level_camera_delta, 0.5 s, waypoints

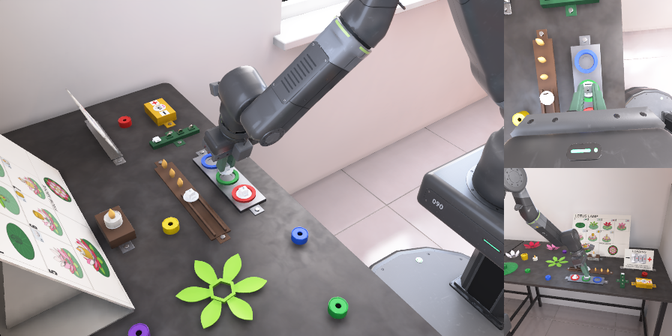R -56 622 739, -20 94 29, 82 0 57, 14. Camera 668, 0 65 76, 100 0 0

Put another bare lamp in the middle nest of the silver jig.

R503514495500500500495
